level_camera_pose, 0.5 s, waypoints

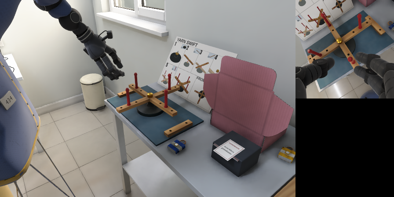R -139 357 862, 51 83 23, 1 27 -96, 40, tips 0 -32 176, 15 30 178, -15 31 178. Base. Camera 617, -2 50 86, 100 4 0
R465589466551583523501527404040t500500500i500500500m500500500 B500500500

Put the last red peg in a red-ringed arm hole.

R471583464561576522501527404040
